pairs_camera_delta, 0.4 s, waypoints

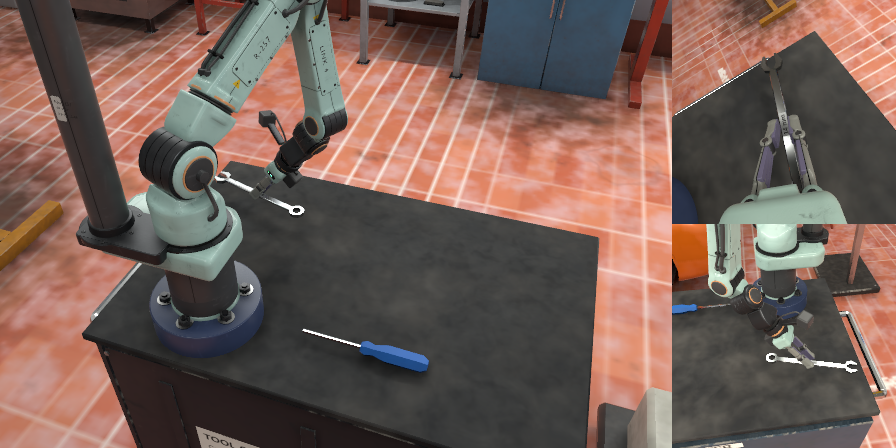R -138 -65 1160, -49 38 79, 59 -52 62, 12. Camera 1679, -1 -77 -64

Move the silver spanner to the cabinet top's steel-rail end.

position x=-10 y=+15 z=+28 rotation rx=+0.3 ry=+0.6 rz=+0.8 grip=-11
